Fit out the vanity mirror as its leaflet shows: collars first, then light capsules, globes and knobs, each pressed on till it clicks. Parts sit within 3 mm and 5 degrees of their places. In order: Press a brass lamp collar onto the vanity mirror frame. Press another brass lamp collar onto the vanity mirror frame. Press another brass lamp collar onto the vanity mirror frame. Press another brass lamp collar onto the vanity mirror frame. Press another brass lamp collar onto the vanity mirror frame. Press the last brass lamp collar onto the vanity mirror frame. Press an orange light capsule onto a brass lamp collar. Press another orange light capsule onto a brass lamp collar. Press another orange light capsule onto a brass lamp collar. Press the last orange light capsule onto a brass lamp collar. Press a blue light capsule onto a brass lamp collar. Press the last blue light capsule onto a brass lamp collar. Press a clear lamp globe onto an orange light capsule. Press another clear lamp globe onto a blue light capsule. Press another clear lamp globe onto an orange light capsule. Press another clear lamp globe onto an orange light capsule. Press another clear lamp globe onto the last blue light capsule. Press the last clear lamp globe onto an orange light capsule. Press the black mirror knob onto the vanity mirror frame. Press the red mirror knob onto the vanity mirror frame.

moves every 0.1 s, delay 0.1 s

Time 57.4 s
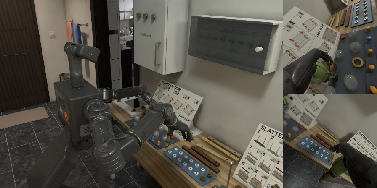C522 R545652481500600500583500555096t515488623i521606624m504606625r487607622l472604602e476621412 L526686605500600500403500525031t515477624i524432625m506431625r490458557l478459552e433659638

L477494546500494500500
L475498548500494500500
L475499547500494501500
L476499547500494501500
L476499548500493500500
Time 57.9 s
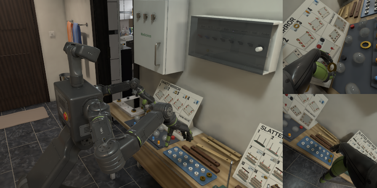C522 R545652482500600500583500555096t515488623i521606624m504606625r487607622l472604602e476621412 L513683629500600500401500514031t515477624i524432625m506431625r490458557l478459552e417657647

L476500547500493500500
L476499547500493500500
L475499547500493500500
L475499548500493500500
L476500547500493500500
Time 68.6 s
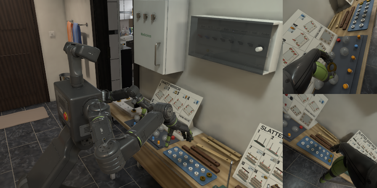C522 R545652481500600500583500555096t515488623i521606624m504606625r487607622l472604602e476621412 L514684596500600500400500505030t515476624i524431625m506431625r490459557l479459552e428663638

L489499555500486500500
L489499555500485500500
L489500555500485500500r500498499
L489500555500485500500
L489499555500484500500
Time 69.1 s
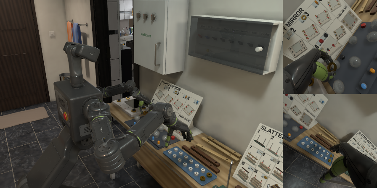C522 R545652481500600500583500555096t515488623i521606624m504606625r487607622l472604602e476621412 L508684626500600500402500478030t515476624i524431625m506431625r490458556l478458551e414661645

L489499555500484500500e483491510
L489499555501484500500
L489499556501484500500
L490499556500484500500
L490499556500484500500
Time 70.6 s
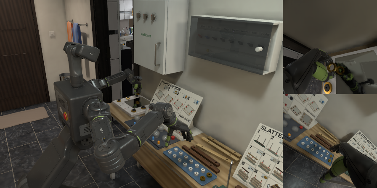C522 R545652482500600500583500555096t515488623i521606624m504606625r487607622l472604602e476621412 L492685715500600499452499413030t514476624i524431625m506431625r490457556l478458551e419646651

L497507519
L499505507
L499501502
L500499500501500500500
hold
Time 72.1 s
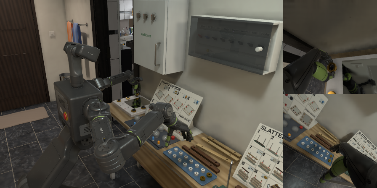C522 R545652482500600500583500555096t515488623i521606624m504606625r487607622l472604602e476621412 L492690721500600500455500411030t514476624i524431625m506431625r490457556l478458551e423645649

L499506499
L499507499
L499506500
L499505500
L499503500t501489498
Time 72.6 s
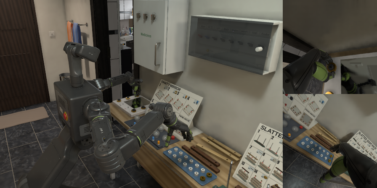C522 R545652482500600500583500555096t515488623i521606624m504606625r487607622l472604602e476621412 L492694721500600500455500411030t514476624i524431625m506431625r490457556l478458551e423646649

hold
L499502500
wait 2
L499500500t501495499i500502499m500503499
L499498500t500501500i500501500m500501500
Lt500502500i500498500m500498500
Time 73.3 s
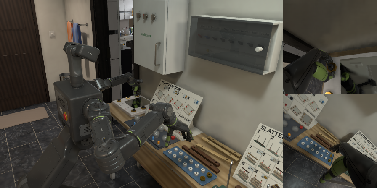C522 R545652482500600500583500555096t515488623i521606624m504606625r487607622l472604602e476621412 L492694721500600500455500411031t514477624i524431625m506431625r490457556l478458551e423646649

Lt500504500i500496500m500496500
Lt500504500i500495500m500495500
Lt500503500i500496500m500496500r500501501l500501501
L499497500t501501500r500501502l501502503
L499490500r500502506l500502505
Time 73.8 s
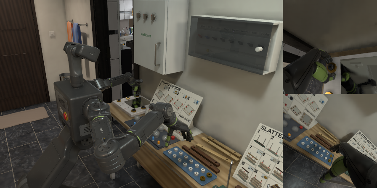C522 R545652482500600500583500555096t515488623i521606624m504606625r487607622l472604602e476621412 L492694721500600500455500411041t514481624i524426625m506425625r490458557l478460552e423646649

L499482498t501505500i500494500m500495500r500501504e494493505
L500478486t501517500i500482500m500483500l500500502
L502478472t501525500i500472500m500472500r500502503l501500502
L503485457500501500500t500523499m500475500r500502503
L504493448t500515498r500501503
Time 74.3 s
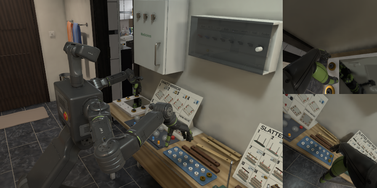C522 R545652482500600500583500555096t515488623i521606624m504606625r487607622l472604602e476621412 L493684710500600501455501411092t515505624i524398625m506398626r490461563l479461557e415648651

L504498444499501500500i500496499l500500502
L504499444r500499501
L504500444499501500500r500499501l500500502
L505500443499502500500r500499501
L505500443e503508496
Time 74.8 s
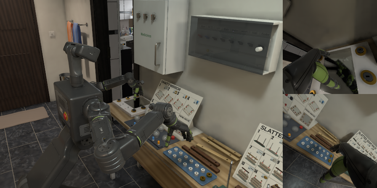C522 R545652482500600500583500555096t515488623i521606624m504606625r487607622l472604602e476621412 L496683680501600501453501412096t515512623i524394624m506394626r490460565l479461560e409655649

L505500443499501501500
L505499443
L505499444499501500500
L505500444499502500500
L505500444
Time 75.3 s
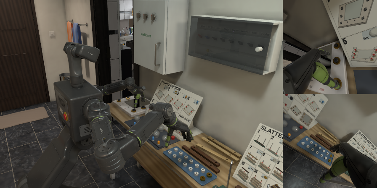C522 R545652481500600500583500555096t515488623i521606624m504606625r487607622l472604602e476621412 L499684650501600501451501413096t515512623i524394624m506394626r490460566l479461560e415661645

L505499444499501501500e524508485
L505499445e526507484
L505499445499501500500e527507481
L505499444e528501483
L505499444500502500500e532479494
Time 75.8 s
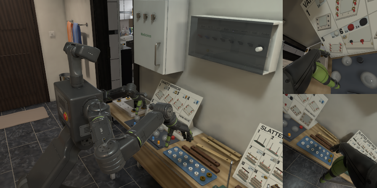C522 R545652481500600500583500555096t515488623i521606624m504606625r487607622l472604602e476621412 L502683619500600500450500414096t515512623i524394624m506394626r490460566l479461560e429664636

L505499444e536462500
L504500446499501501500e538459494
L504500447e538464486
L504502450e535474479
L503504455499501500500e531482474
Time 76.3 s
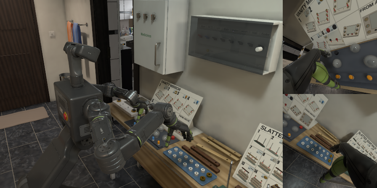C522 R545652481500600500583500555096t515488623i521606624m504606625r487607622l472604602e476621412 L505684589500600500448500414096t515512623i524394624m506393626r490460566l479461560e449646630

L502506468e521487481
L501507482e513490488
L500504493e506494494
L499501499
hold
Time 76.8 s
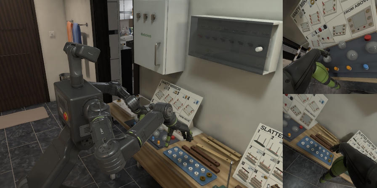C522 R545652482500600500583500556096t515488623i521606624m504606625r487607622l472604602e477621412 L506687580500600500447500415096t515512623i524394624m506393626r490460566l479461560e455642625

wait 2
Li499500500m500501500
L499499500i497500500m500514500
Li495500500m499540489
Li493501500m499555466
Li494501500m501544453
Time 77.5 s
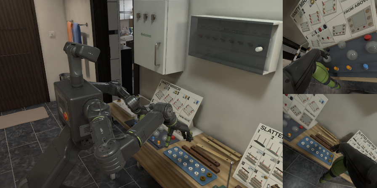C522 R545652481500600500583500555096t515488623i521606624m504606625r487607622l472604602e476621412 L506687580500600500447500415088t515512623i520394624m505424620r490460566l479461560e455642625

Lm501521463
Lm501505483
Lm500501494
hold
hold
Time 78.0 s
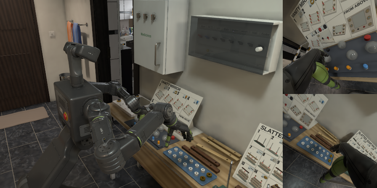C522 R545652481500600500583500555096t515488623i521606624m504606625r487607622l472604602e476621412 L506687580500600500447500415071t515512623i515395624m506457574r490460566l479461560e455642625

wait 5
L499501501t500484502i500510502
L499504501t500483502i500511502e502495499
L499507500t500485501i500514501e503493499
L500507500t500490500i500511500e503494499
L499506500t500489500i500510500e502495499
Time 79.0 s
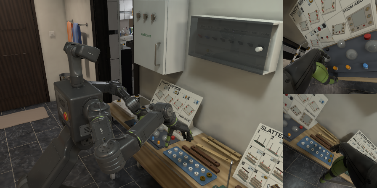C522 R545652481500600500583500555096t515488623i521606624m504606625r487607622l472604602e477622412 L506690580500600500447500415044t515493625i515411626m506457574r490460566l479461560e455640625

L499505500t500488500i500510500e502494499
L499508501t500490500i500510500e502497498
L499511501t500491500i500511500e502499498
L499510501t500491500i500512500e502500497
L499506500500500500500t500490500i500512500
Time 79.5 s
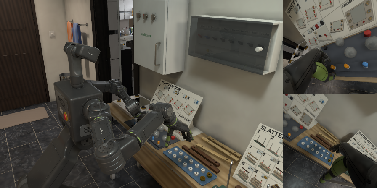C522 R545652481500600500583500555096t515488623i521606624m504606625r487607622l472604602e477621412 L506695580500600500447500415020t515478625i515428626m506457574r490460566l479461560e456638625

L499503500t500497499i500506499l500500499
Lt500496499i500504499l501500500
Lt500496499i500506499
Lt500497500i500504500
Lt500497500i500504500
